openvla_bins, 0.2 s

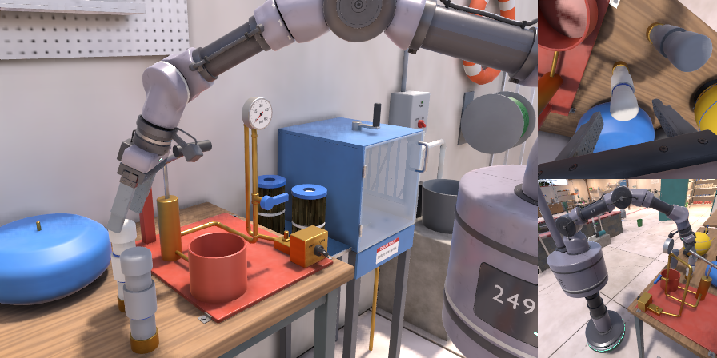R -263 66 812, -40 86 33, -12 30 -94, 81. Camera 499, 0 -95 -30

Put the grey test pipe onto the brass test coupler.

144 121 107 127 126 124 188
